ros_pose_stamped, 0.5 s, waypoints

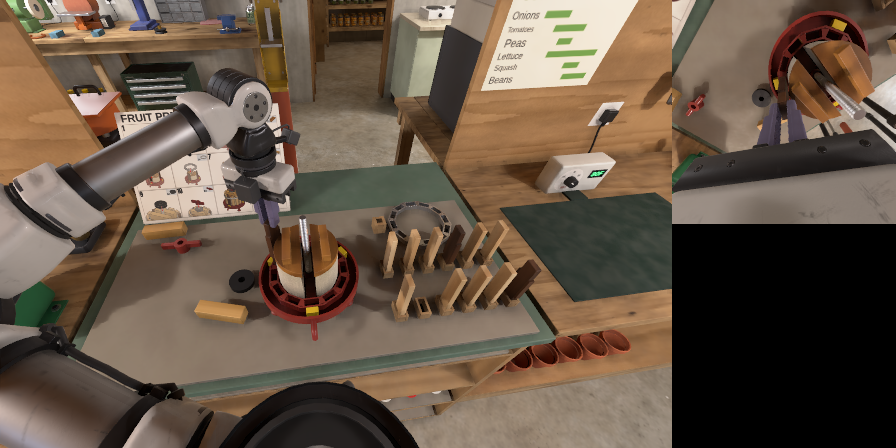R 644 62 1091, 0 0 -100, -50 -87 0, 11. Base. Camera 250 -11 1469, 69 -10 -72, -14 -99 0
pose: {position: {x: 0.6438, y: 0.0624, z: 1.0910}, orientation: {x: 0.966, y: -0.259, z: 0.002, w: 0.000}}
gripper: {position: 0.0109}
base: {forward: 0.0000, left: 0.0000, turn_left: 0.000}

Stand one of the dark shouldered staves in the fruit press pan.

pose: {position: {x: 0.6438, y: 0.0624, z: 1.0770}, orientation: {x: 0.966, y: -0.259, z: 0.002, w: 0.000}}
gripper: {position: 0.0000}
base: {forward: 0.0003, left: -0.0001, turn_left: 0.000}
